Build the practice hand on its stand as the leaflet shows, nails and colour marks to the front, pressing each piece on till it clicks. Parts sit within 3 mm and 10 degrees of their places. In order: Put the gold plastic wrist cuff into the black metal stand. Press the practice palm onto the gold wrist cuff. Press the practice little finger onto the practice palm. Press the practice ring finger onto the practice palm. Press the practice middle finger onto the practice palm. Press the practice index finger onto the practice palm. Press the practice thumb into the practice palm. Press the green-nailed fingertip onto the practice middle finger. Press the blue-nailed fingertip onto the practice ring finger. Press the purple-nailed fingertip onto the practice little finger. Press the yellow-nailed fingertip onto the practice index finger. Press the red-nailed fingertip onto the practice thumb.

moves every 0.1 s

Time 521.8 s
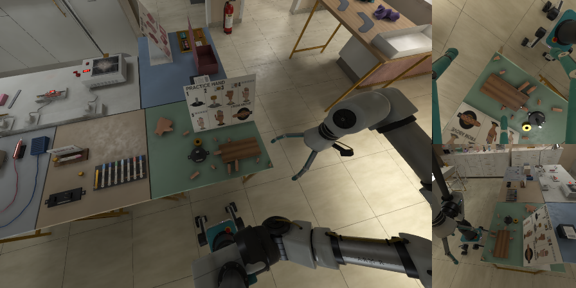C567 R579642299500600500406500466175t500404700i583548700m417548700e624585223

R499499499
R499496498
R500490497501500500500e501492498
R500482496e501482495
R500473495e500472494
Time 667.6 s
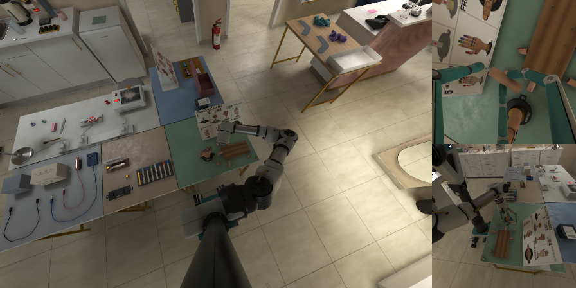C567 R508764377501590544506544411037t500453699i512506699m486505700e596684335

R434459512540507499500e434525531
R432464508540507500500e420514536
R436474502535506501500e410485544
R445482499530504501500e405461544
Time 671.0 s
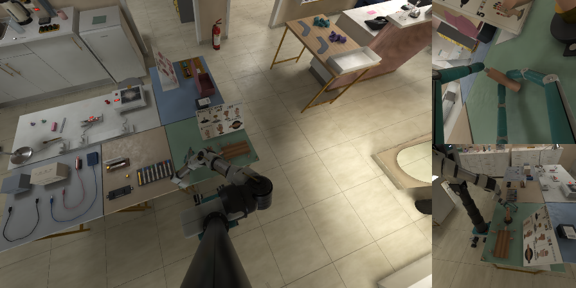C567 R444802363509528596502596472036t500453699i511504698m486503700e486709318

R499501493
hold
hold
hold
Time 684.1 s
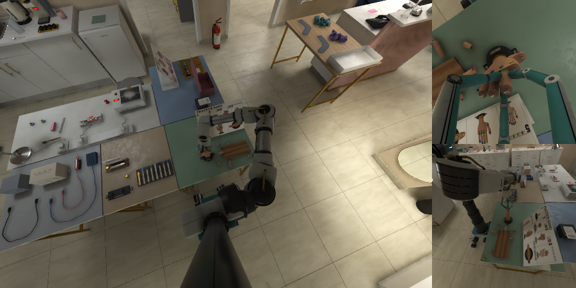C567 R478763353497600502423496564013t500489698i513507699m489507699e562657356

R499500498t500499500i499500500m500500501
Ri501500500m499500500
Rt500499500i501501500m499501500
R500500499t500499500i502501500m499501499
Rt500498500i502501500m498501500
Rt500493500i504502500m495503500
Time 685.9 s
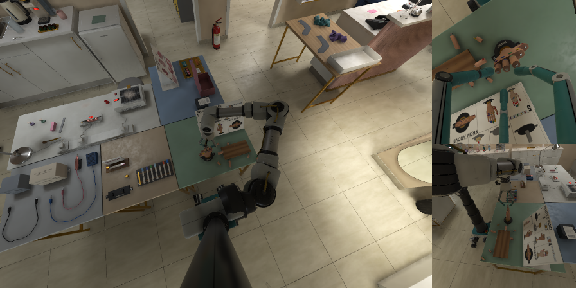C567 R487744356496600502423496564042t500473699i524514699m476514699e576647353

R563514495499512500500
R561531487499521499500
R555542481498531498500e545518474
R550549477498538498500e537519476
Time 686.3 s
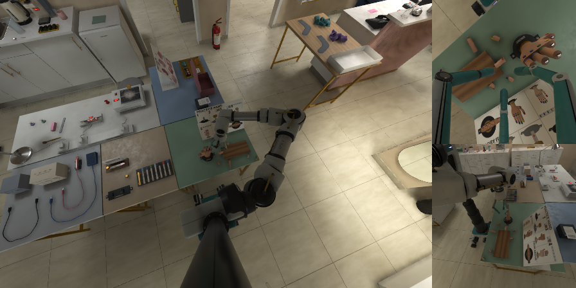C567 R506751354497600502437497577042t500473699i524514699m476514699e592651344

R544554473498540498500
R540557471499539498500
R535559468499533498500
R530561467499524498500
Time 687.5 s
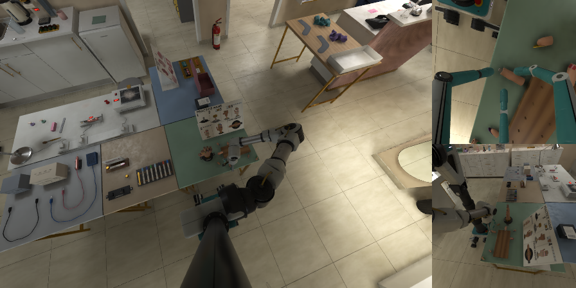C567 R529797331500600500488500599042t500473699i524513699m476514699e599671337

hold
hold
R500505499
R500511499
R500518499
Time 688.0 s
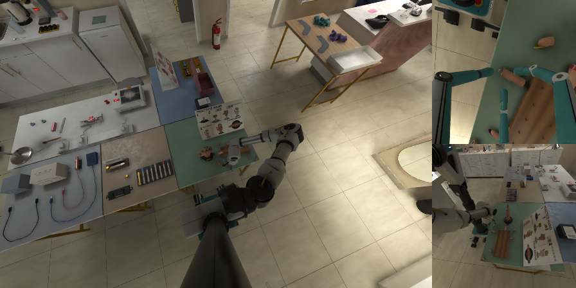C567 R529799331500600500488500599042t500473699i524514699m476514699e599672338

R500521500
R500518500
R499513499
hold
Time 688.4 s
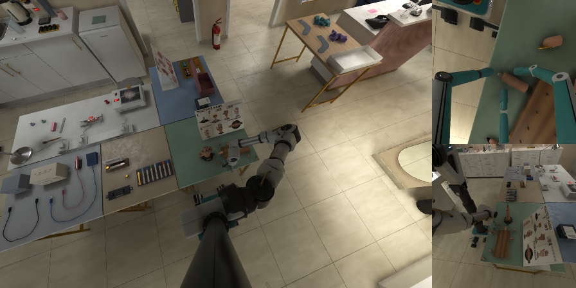C567 R529805331500600500488500599042t500473699i524514699m476514699e597675338

hold
hold
hold
Ri494497501m506496501
hold
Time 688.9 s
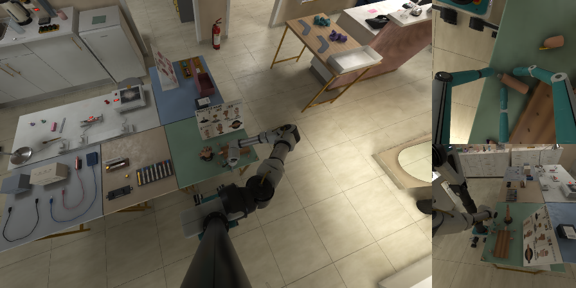C567 R529805331500600500488500599037t500473699i521512700m479512700e596675339

Ri493496500m507496500
Ri492495499m508496499
hold
Ri496498500m504498500
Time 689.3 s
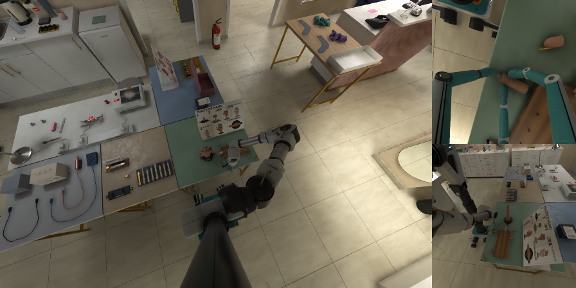C567 R529805331500600500488500599026t500473699i514507700m486508700e596675339

Ri496499500m505498500
Ri493498499m507497499
Ri492498499m509497499
R500500499i490498498m510497498
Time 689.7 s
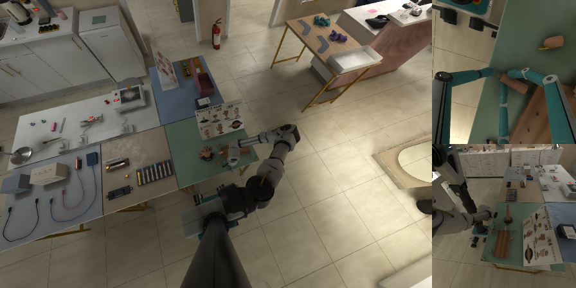C567 R529805331500600500488500599025t500473699i513506701m487506701e596675339

Ri489498497m511498496
Ri488499496m510499496
hold
hold
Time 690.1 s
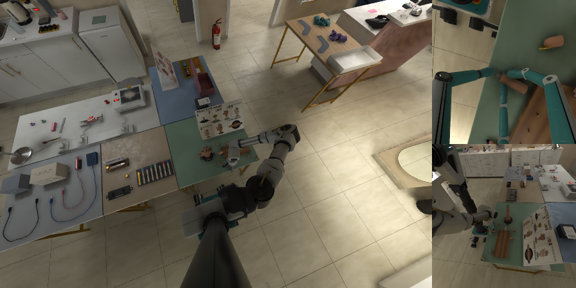C567 R529806331500600500488500599024t500473699i512506700m487506700e596675339

R499495498500501500500
R498488498499503501500
R492477498496509507500
R484468496492517513500
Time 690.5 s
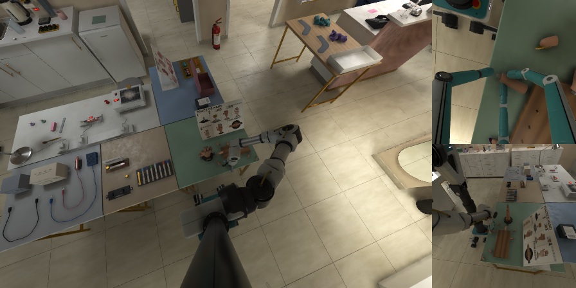C567 R528802330496600498493502600024t500473699i512507700m487506700e598674337

R472464494486526520500
R461466492480533525500
R451473492475537527500
R445481492471539527500
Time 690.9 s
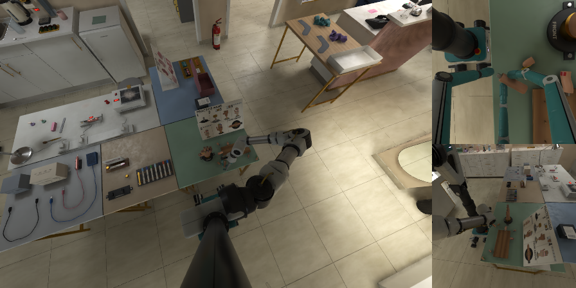C567 R513791327468593482524526593024t500473699i512507700m487506700e607671330

R442490493467538526500
R441498493464536525500
R441506493461533523500
R441512491459531521500
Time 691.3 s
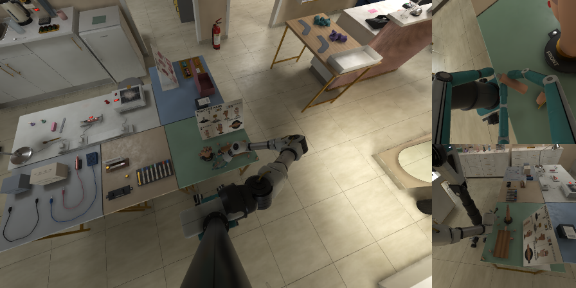C567 R492789323437570467543567560024t500473699i512507700m487506700e607682326

R445519491460526519500
R453523491464521516500e475564483
R467522493475515512500e478549486
R480517494485509508500
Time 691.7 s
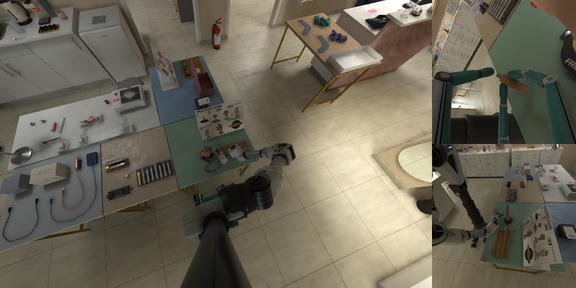C567 R478794321419544461539590521024t500473699i512507700m487506700e600702322

R490510496
hold
hold
hold
hold
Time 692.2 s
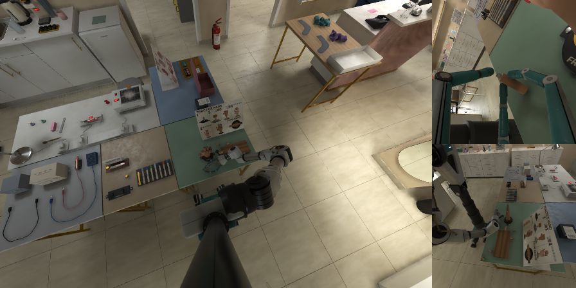C567 R476796320417541461537591517024t500473699i512507700m487506700e597706321

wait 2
R500502499
R500504500501499500500
R501505500
R502504501
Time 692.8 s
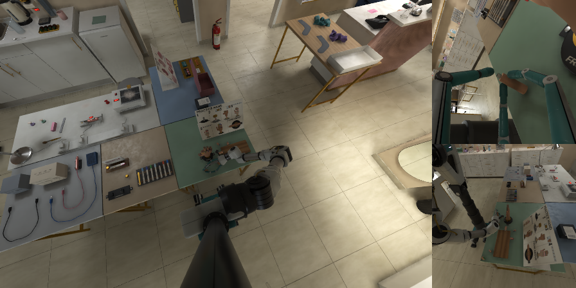C567 R476797321417541461537591518024t500473699i512507700m487506700e597707321

R504503501501499500500
R506502502
R507501502
R507501503
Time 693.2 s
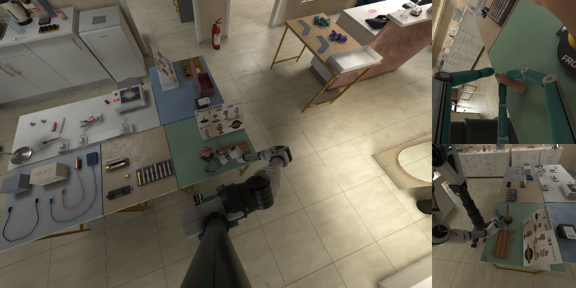C567 R478797321418541461536591519023t500473699i512505700m486504700e597707321

R507501502
R507502502
R506502502
R505502502
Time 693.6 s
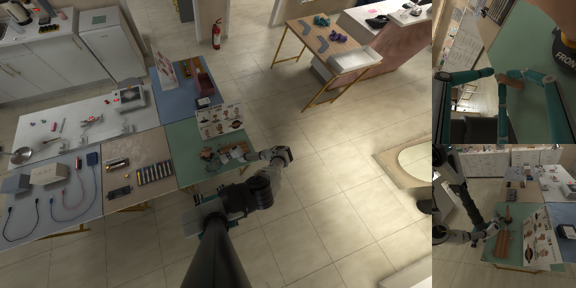C567 R480798323418541461536591519023t500473699i512504699m486504700e598706320

R503501501
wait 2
R500500499i500502500m502502500
R500499499i500501500m501501500
Rm500501500
Rt500498500i500501500m499501500
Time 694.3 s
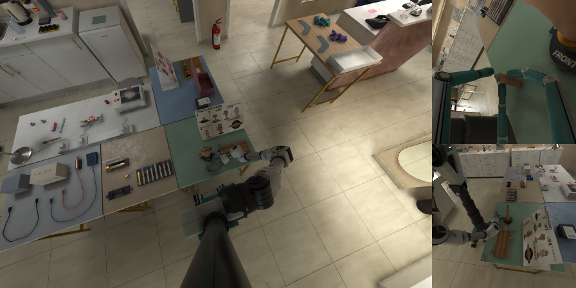C567 R481798323418541461537591519025t500473699i513505700m485504700e598706320

Rt500497500i501501500m499501500
R499499499501500499500t500497500i502501500m498501500
R498498498504499496500t500495500i505504500m495504500
R496497497509497491500t500498500i509507500m492507500
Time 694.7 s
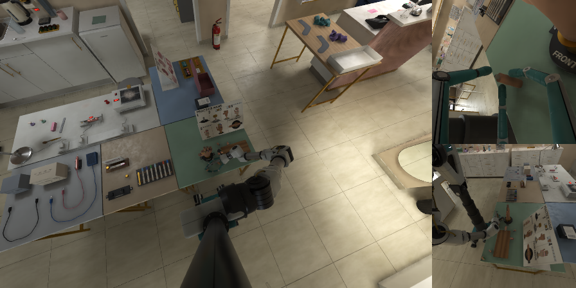C567 R481798323419544461538590521035t500467700i517508700m481507700e598705320

R494496495517494484500t500501500i508506500m494507500
R491495494523491479500t500503500i505504500
R490495494525489477500t500504500e482458543
R490496495524489477500t500504500e468456550
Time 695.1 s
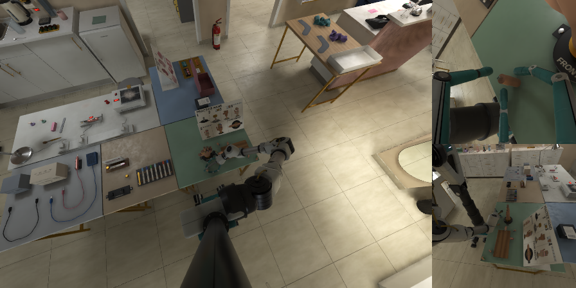C567 R479799321435568467553572544042t500471700i523513700m477513700e596696330

R491497495522489478500e454454554
R493499495520488477500e441455554
R495501496520487476500e436462547
R496503498520486473500e436479535
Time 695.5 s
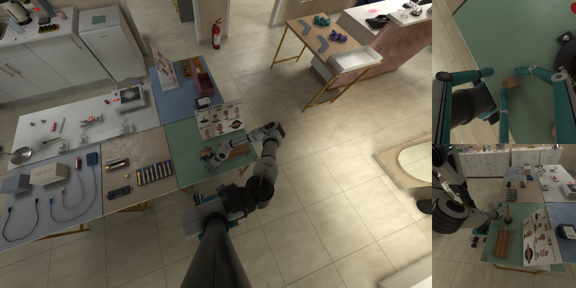C567 R478800319457587478560546565041t500473699i523513700m476513700e580682346

R496504499521484470500e428490528
R495505500522483467500e415495524
R495504501520484470500e415495519
R496502501516488476500
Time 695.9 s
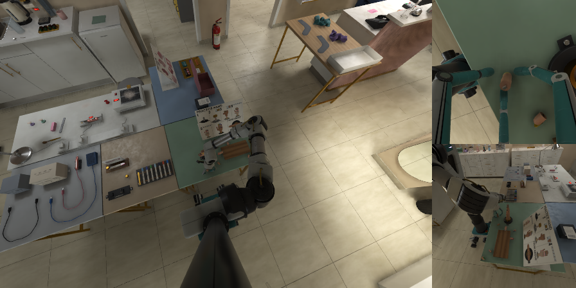C567 R480803321490599494556511582041t500473699i523513700m476513700e556679354

R499501499510492484500
hold
hold
R500499499
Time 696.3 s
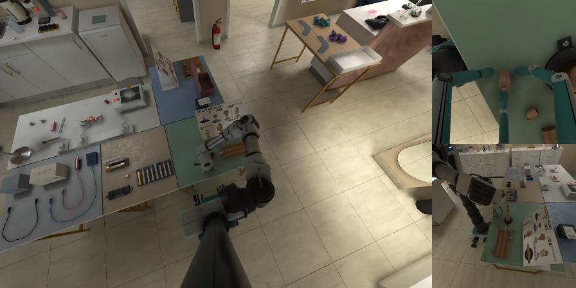C567 R481803322500600500552500585041t500473699i523513700m476513700e545678356

hold
hold
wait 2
R499500498
hold
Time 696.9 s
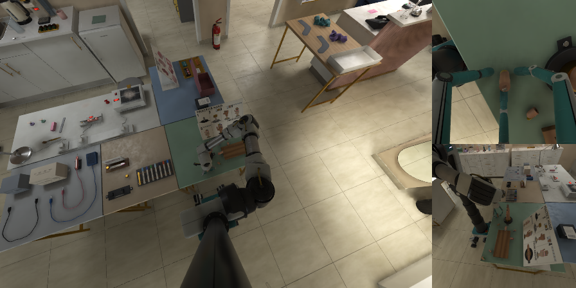C567 R481803321500600500552500585041t500473699i523513700m476513700e544678356

hold
hold
R500499499500506500500t500502500i497499500m503499500
R500499499500511500500t500505500i495497500m505497500
R500499499500511500500t500505500m505497500
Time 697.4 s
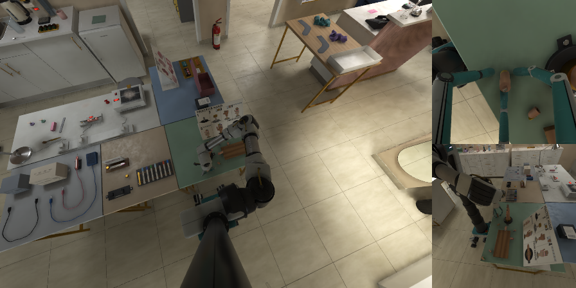C567 R481803321500600500556500583035t500476699i521512700m479512700e545679356

Rt500505500i495497500m505497500
Rt500505500i495497500m505497500
Rt500505500i495497500m505497500
Rt500505500i495497500m505497500
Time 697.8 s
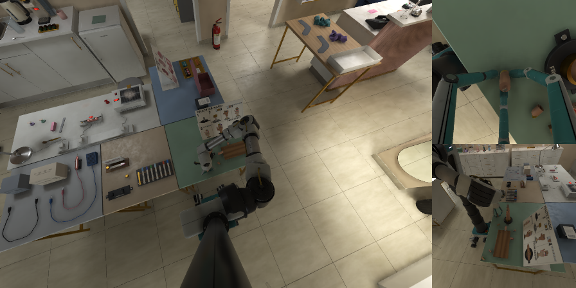C567 R481803321500600500561500579021t500483699i515508700m486508700e545680355

Rt500505500i495497500m505497500
Rt500505500i495497500m505497500
Rt500503499i495498498m505498498
R500500500t500508496i487493494m513493494
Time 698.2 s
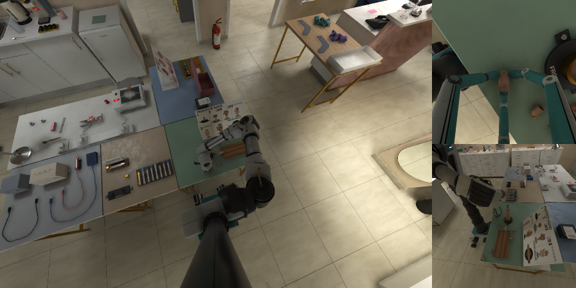C567 R481803321500600500561500579015t500486700i512507700m488506700e545680355

Rt500514494i480489491m520489491
Rt500516494i479488490m521488490
hold
Ri479488491
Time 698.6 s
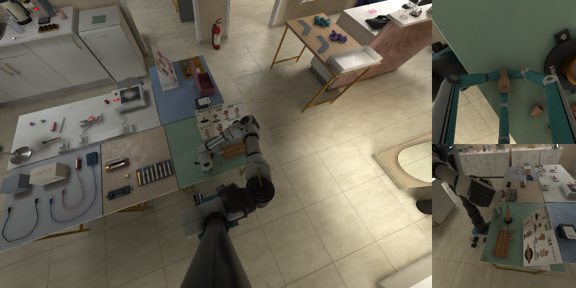C567 R481803322500600500561500579012t500487698i511506699m490506699e546680355

hold
Ri479489491
R500496498
R499492498
R495482499500495500500
R486470500500487500500
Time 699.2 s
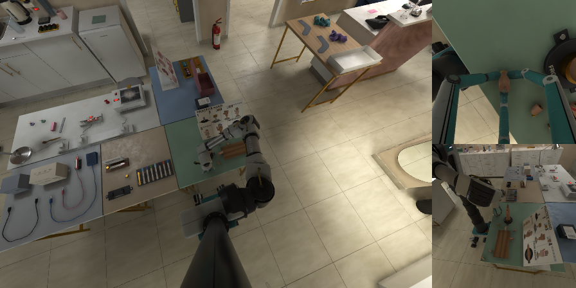C567 R481801321500600500560500580012t500487698i511506699m490506699e546679356

R476456504501475500500
R467444508501463500500
R463435515501454500500
R464431523501450500500
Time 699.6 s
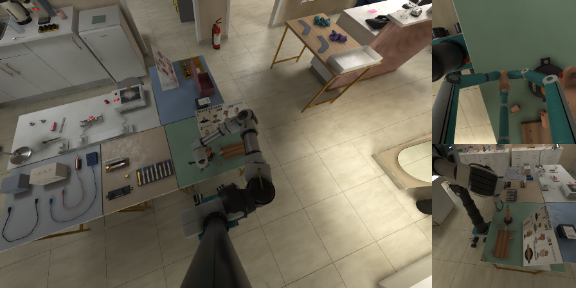C567 R472786324499600501530499595012t500487698i511506699m490506699e540667358

R471430531501448500500
R479432539501448500500
R492437545501447500500e523456500
R507447551501448500500e534464498
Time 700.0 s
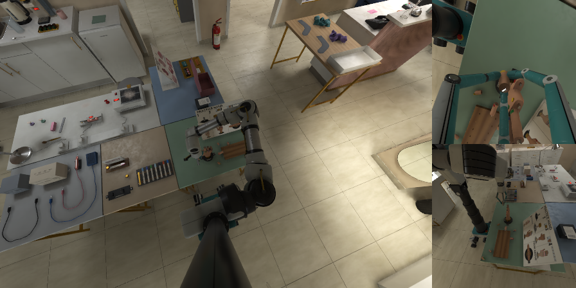C567 R465764336499600502473498596012t500487698i511506699m490506699e541651359

R517461548501453500500
R523477540501462500500
R520489526501473500500
R513496514t500514495i478489491m520487491
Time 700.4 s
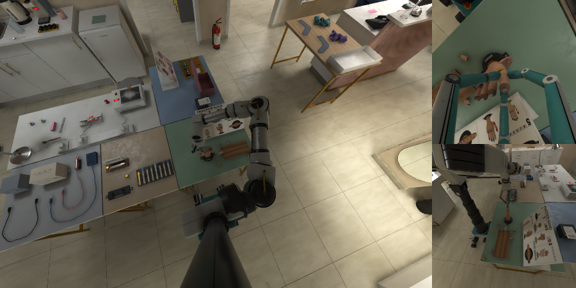C567 R471754350498600502433497574012t500487698i511506699m490506699e552645358

R505498505
hold
hold
hold
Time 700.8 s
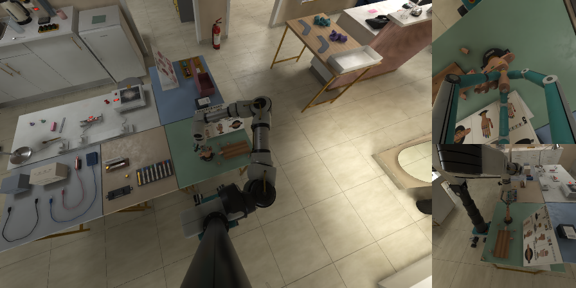C567 R472754351498600502429497570012t500487698i511506699m489506699e554644358

R499505498
R499511498501501500500
R500518498501502500500
R499520499
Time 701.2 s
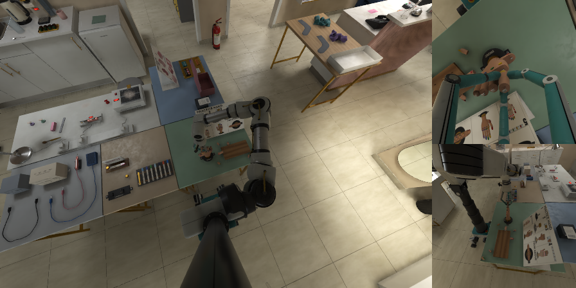C567 R472757351498600503430497571012t500487698i511506699m489506699e553646358

R499518499
R499514498500501500500
R500509498
R500506498
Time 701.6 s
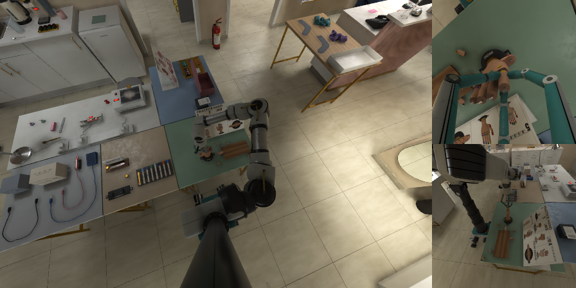C567 R472762351498600503431497572012t500487698i511506699m489506699e552649358

hold
hold
R499500499
hold
hold
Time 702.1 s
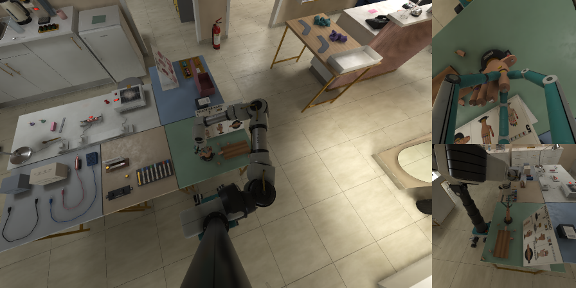C567 R472763351498600503431496572012t500487698i511506699m489506699e551650358

R499501499
R500504499
R500507499
R500509499
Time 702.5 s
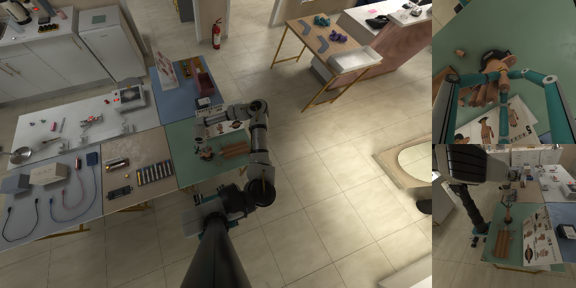C567 R472764351498600503431496572012t500487698i511506699m489506699e551651358

R500510498
R500511499
hold
Rt500515495i480488491m521489491
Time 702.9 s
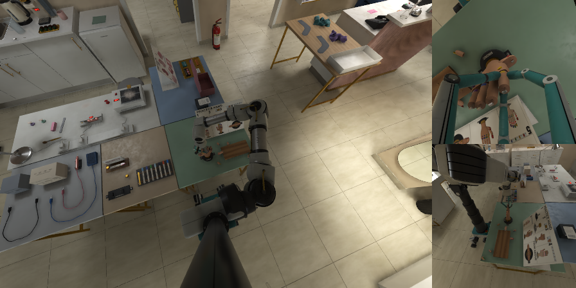C567 R471765352497600503431496572012t500487698i510506699m489505699e551651359

hold
hold
R500505498
R500502498
R500498498
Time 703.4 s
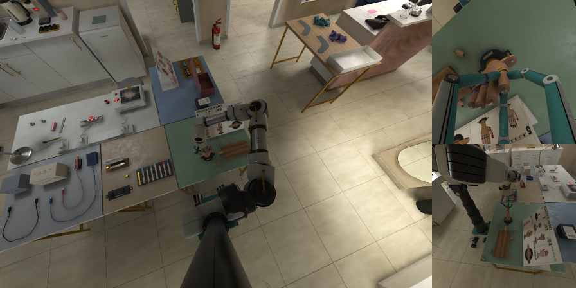C567 R471765352498600503431496572012t500487698i511506698m489506699e551651359

R500496498
R499495498
R499496498
hold
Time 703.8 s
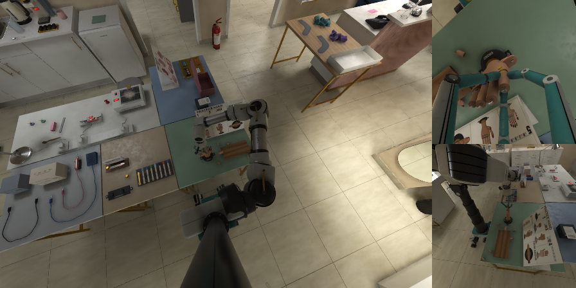C567 R472764351498600503431497572012t500487698i511506699m489506699e551651358

hold
R499499498t500508498i489494496m511494496
R499500499t500500499i499500500m501500500
R499501499t500499500i501500500m499500500
Rt500499500i501501500m499501500
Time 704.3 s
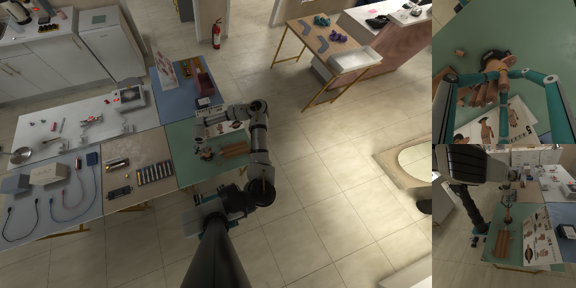C567 R472765351498600503431496572016t500485698i512506699m488506700e551651358

Rt500499500i502501500m499501500
Rt500498500m498501500
Rt500494501i505503500m495503500
R500499498t500494501m495503500
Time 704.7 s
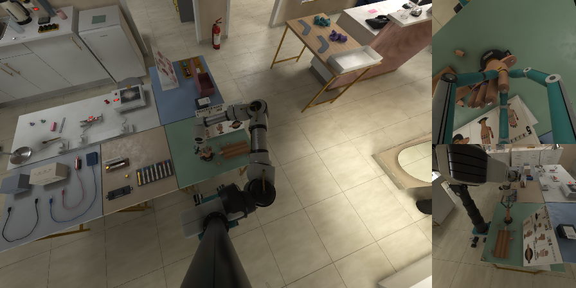C567 R472765351498600503431496572025t500480699i516509699m484509700e551651358

Rt500497501
R500496498t500496500i504503500m496503500
R500491499t500495500i505504500m495503500e503493499
R499482499m496503500
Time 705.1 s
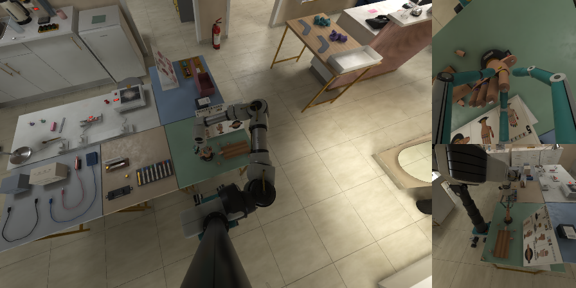C567 R472763351498600503431496572038t500474699i521513699m478512700e552650358

R500472499
R504463499500505502500i501500500
R512458501498513504500
R525459504496525507500
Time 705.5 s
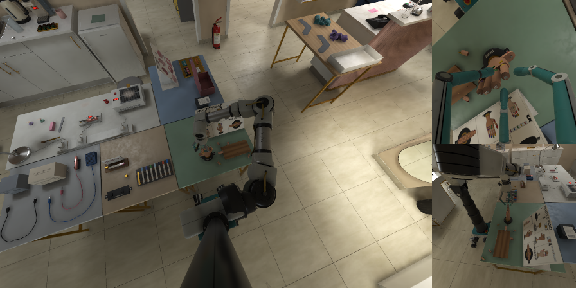C567 R474751352495600502437495577040t500473699i523513699m477513700e557643357

R540464507493537511500e578492480
R552478510490546513500e593503470
R559497511487551515500e597515461
R557520510484553514500e585527459
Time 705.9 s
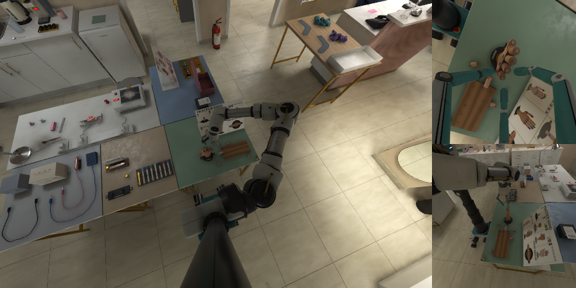C567 R489746355481598497482499598040t500473699i523513699m477513700e582643350

R549538509482553514500
R539552507480553513500
R530562505478552512500
R524566503475551511500
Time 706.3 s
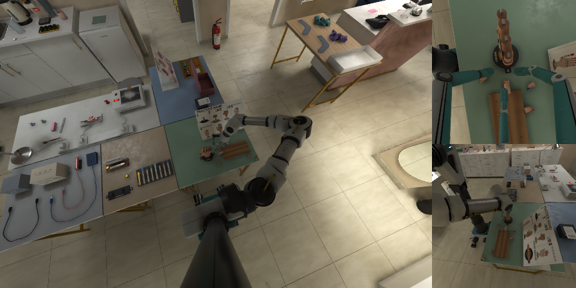C567 R499763357463593491537523590040t500473699i523513699m477513700e600656338

R519568503473550510500
R516569503471549510500
R513568502470547509500
R511561501473541508500e503543487
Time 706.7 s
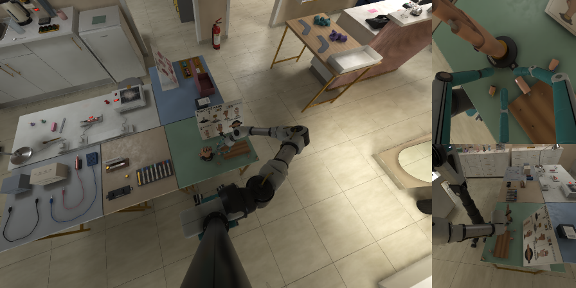C567 R503785358448584486571553546040t500473699i523513699m477514700e604670333

R507549501478532506500
R504533500486522504500
R501517500493512503500
hold
